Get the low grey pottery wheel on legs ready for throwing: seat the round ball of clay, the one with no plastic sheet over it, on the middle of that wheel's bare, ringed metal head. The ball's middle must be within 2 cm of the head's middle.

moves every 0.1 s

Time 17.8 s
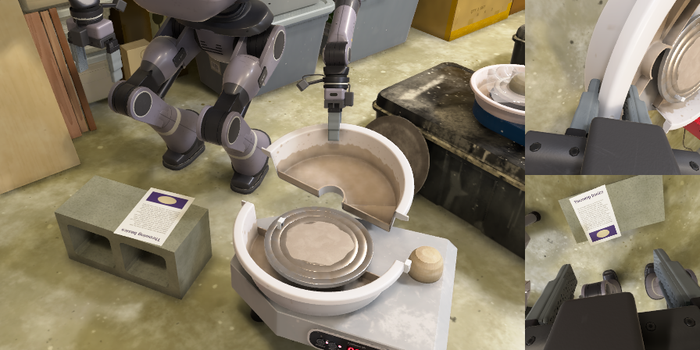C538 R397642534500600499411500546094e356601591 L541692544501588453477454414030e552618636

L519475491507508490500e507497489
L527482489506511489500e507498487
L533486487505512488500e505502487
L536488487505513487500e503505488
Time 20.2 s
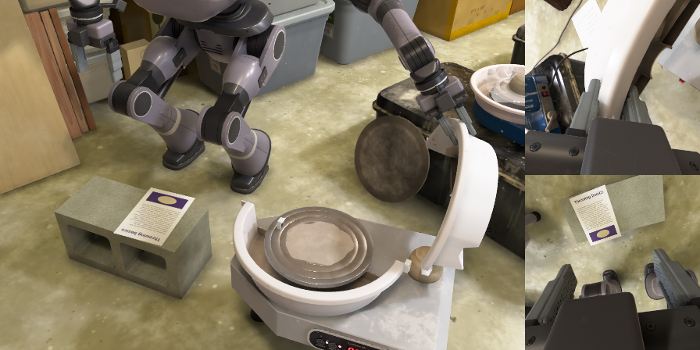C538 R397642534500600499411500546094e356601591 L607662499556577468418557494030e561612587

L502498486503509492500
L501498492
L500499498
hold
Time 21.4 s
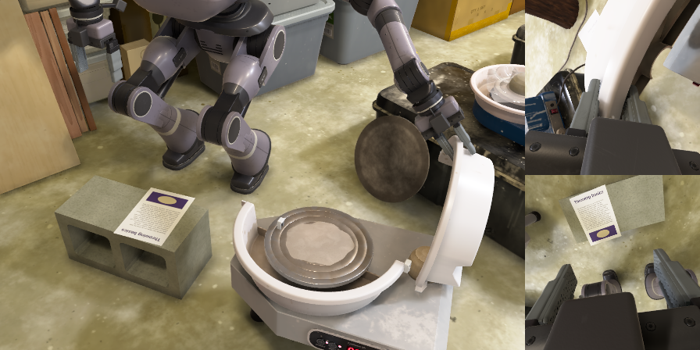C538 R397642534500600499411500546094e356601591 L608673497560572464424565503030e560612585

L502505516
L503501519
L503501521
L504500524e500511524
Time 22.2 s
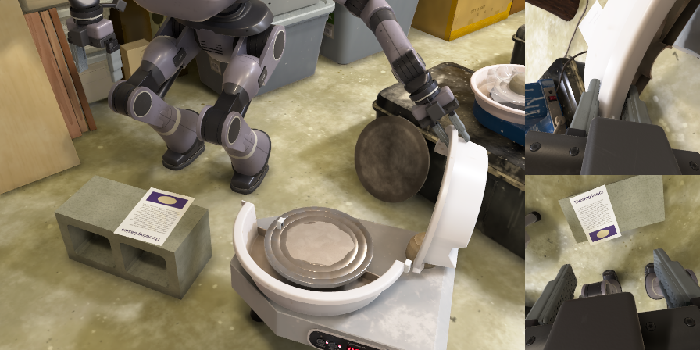C538 R397642534500600499411500546094e356601591 L610675513560571463424565502030e559621603

L504499523e495511521
L503500521e495509518
L503500519e495508515
L502500514e494508511
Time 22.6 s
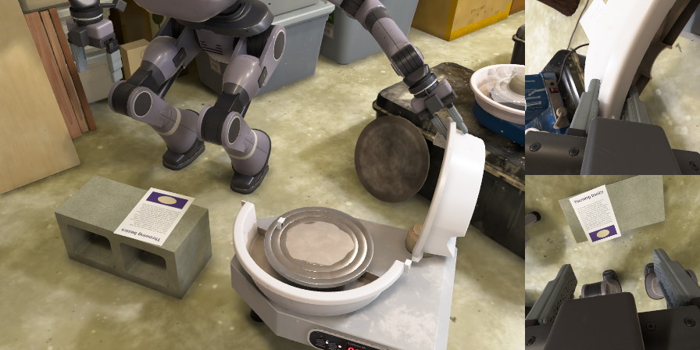C538 R397642534500600499411500546094e356601591 L611675522560571463424565502030e557625610

L501500510e495507507
Le498503503
hold
L500499502
hold
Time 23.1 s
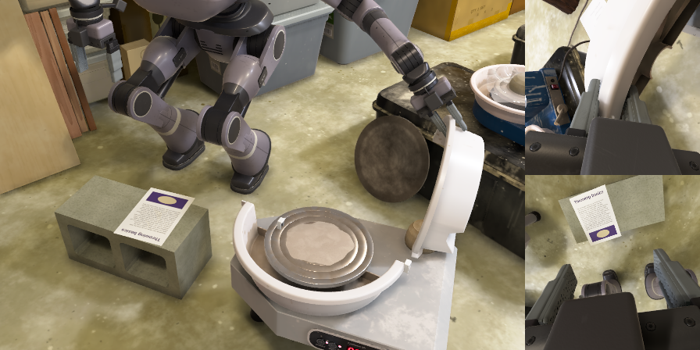C538 R397642534500600499411500546094e356601591 L612675524560571463424565502030e555627612

hold
Le505491500
Le510482499
Le513476498
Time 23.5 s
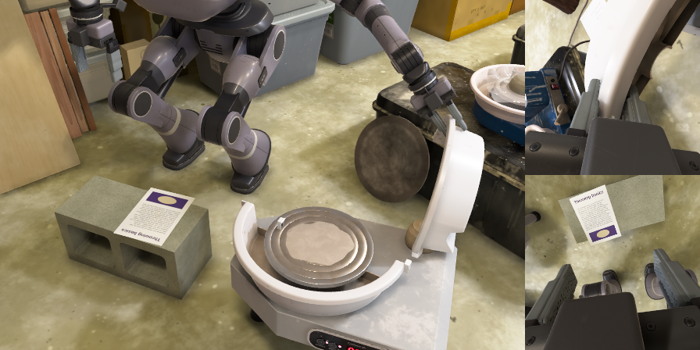C538 R397642534500600499411500546094e356601591 L612675524560571463424565502030e557624613

Le513474496
L500500502e511475497
L500500505e505487500
L500499507e500499504
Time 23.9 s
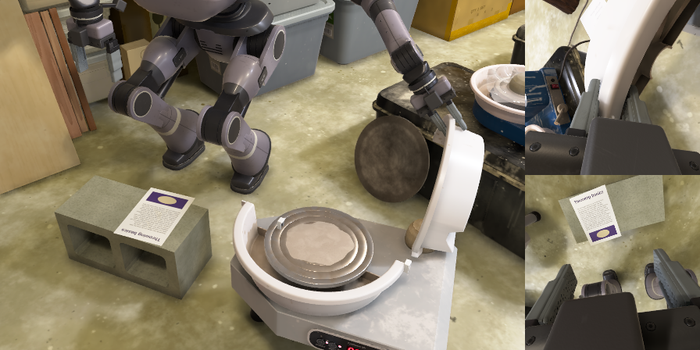C538 R397642534500600499411500546094e356601591 L612675525560571463424565502030e561616612

L500496503501499501500
L500492497501499502500
L498484496499497504500
L496478499496494507500
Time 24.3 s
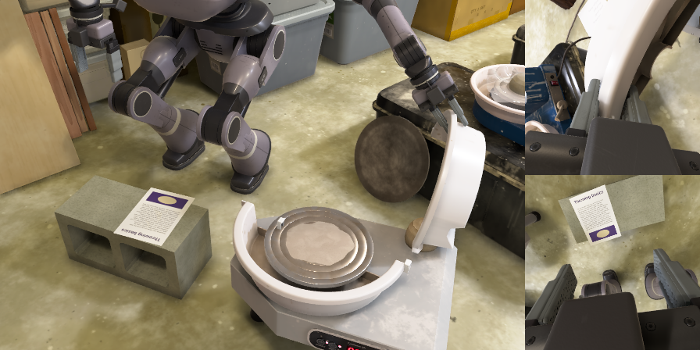C538 R397642534500600499411500546094e356601591 L611670524558574465421561499030e561615612

L494479505494491510500
L491485511494489512500
L488494515494488513500
L485501516494488513500
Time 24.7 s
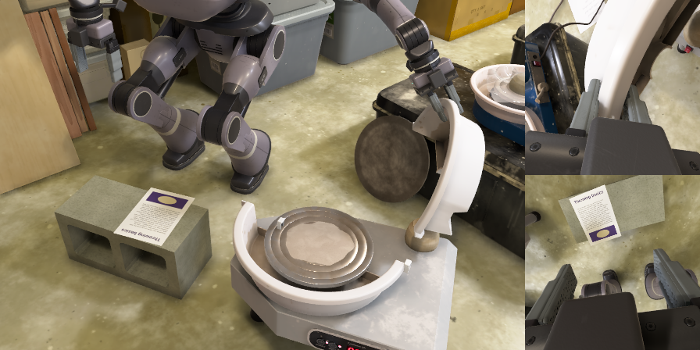C538 R397642534500600499411500546094e356601591 L607666529549580467413546482030e560616616

L485506516494488513500
L484506516493488513500
L484505515493488513500
L483506515494489513500
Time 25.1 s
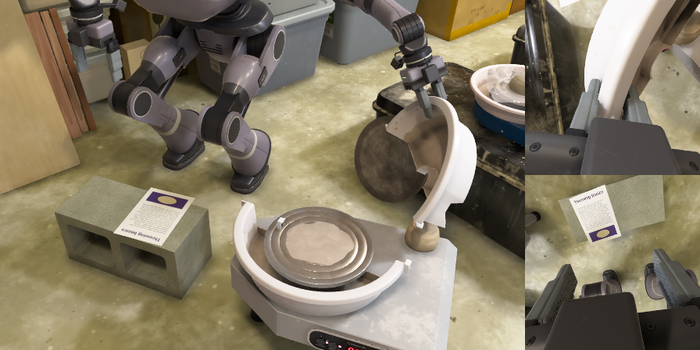C538 R397642534500600499411500546094e356601591 L600668536539586467411526463030e557621622

L482507514494489513500
L479508514494488513500
L474510512494488513500
L471511510494489513500e487513514
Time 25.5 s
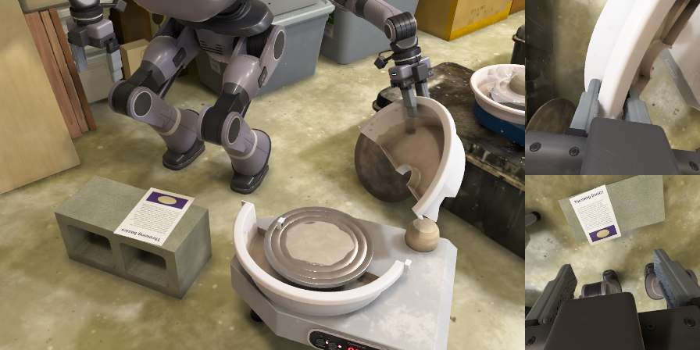C538 R397642534500600499411500546094e356601591 L590672541528590466415506447030e552626628

L469513509493489513500e485513515
L468513510493489514500
L467513509494489514500
L467513509494489514500
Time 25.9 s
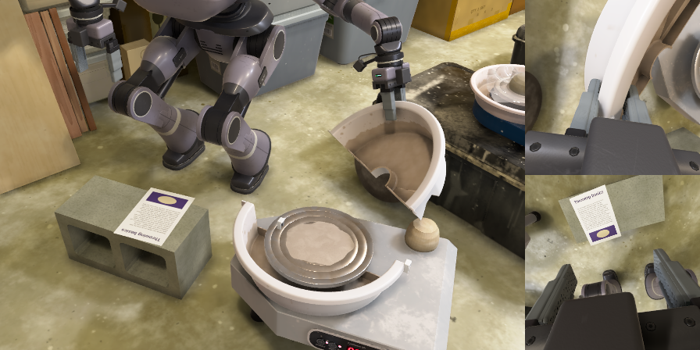C538 R397642534500600499411500546094e356601591 L577678545516591461426485434030e545632634

L467513509494488513500
L468513509494488513500
L468513506494489513500
L469513504493489513500
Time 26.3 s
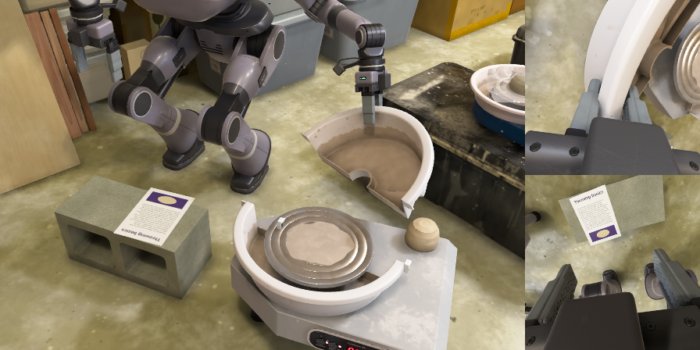C538 R397642534500600499411500546094e356601591 L564684548506589455443467425030e534639639

L470514502493489513500
L471515500493489514500
L472514498494489514500
L472514498494489513500
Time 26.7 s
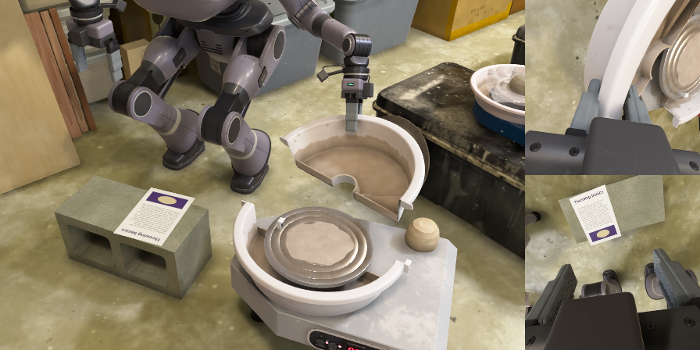C538 R397642534500600499411500546094e356601591 L552690548497585448464450421030e523645642

L474516497494490512500
L477518498494491511500
L483523498494493509500
L488526497494495507500e487504501
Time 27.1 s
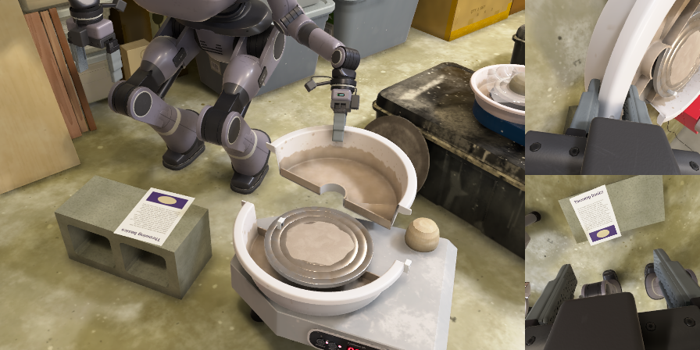C538 R397642534500600499411500546094e356601591 L543699547492580440482440422030e512650642

L492529495494497505500e497501500
L495528494495498504500e500502497
L496522488496500502500
L495515480498502501500
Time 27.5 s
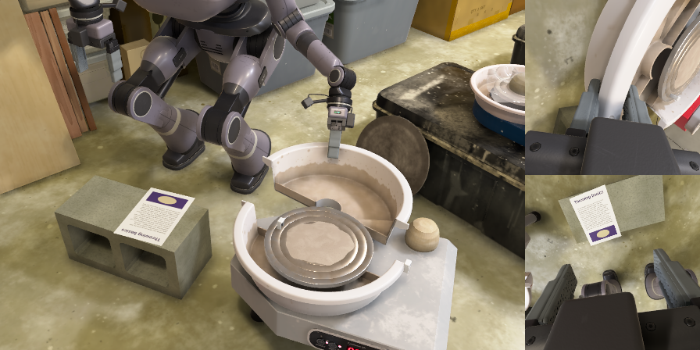C538 R397642534500600499411500546094e356601591 L541709542489575435487434426030e511651640

L496507474499504500500
L498503471499505500500
L501500471499506500500
L502499473499506500500
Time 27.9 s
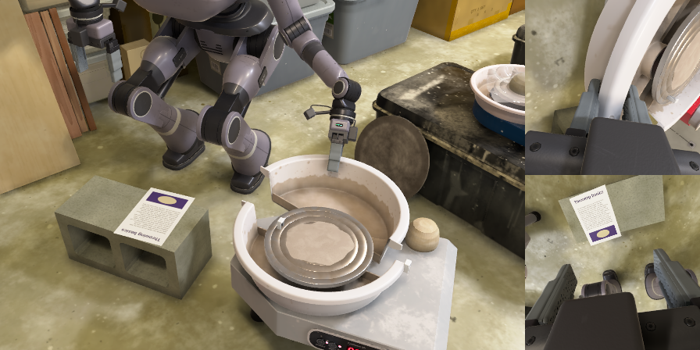C538 R397642534500600499411500546094e356601591 L540711531483575437481434427030e516655630

L503499478499505500500
L503499483499503500500
L501499491499502500500
L500499497
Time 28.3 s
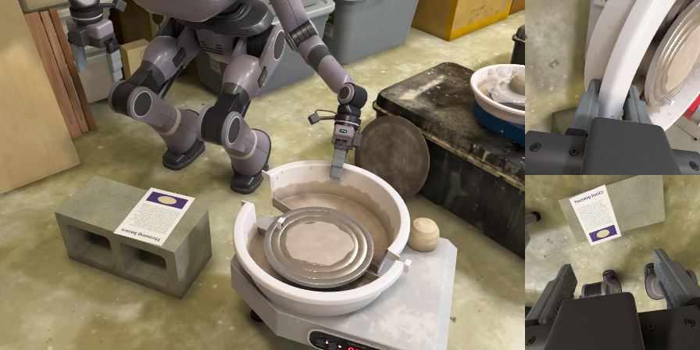C538 R397642534500600499411500546094e356601591 L541711525480575437478434428030e520655623

hold
hold
L499499497
L498500494500499500500
L497501491
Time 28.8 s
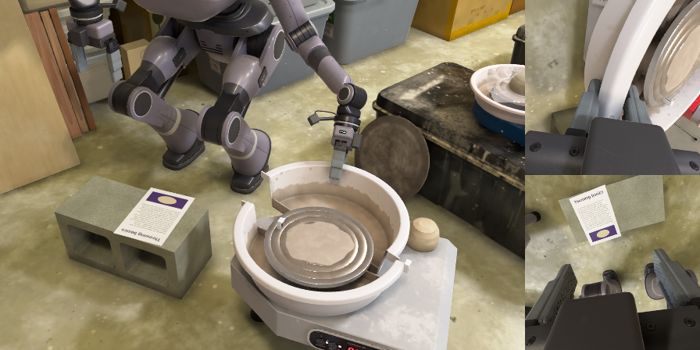C538 R397642534500600499411500546094e356601591 L541711524481576438479435427030e520656622

L497500490500499500500
L498500492
L498499494500500500500
hold
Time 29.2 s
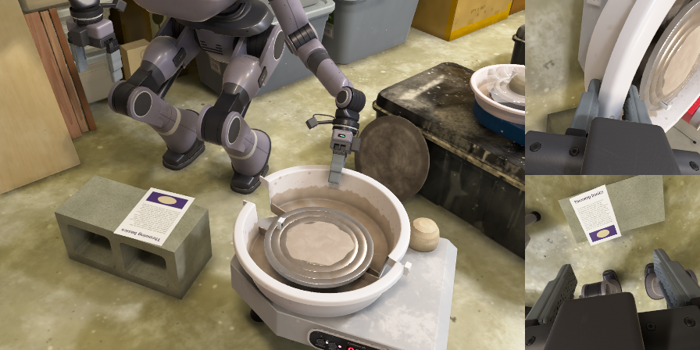C538 R397642534500600499411500546094e356601591 L540711520481576438480435427030e520656619

L499500499
hold
hold
hold
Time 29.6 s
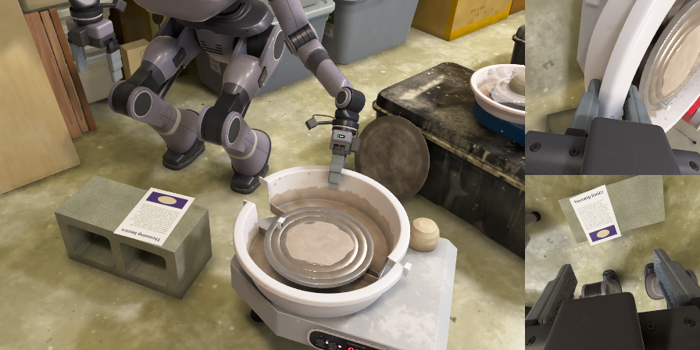C538 R397642534500600499411500546094e356601591 L540712520481576438479435427030e520656619

Le508496501
Le516492503
Le519490503
L501499498501500501500
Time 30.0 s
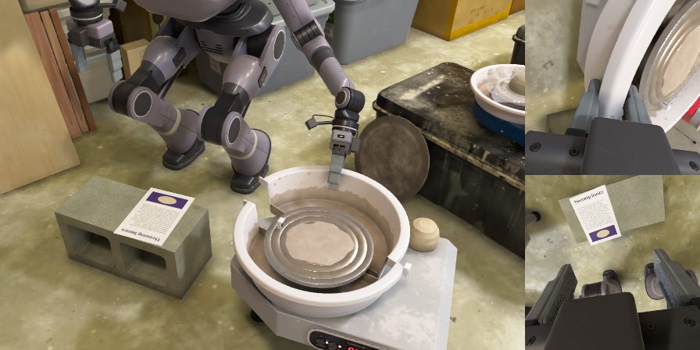C538 R397642534500600499411500546094e356601591 L539712520481576438479435427030e525654621

L501499496
L501500494501499501500
L502501493
L501500492501499500500
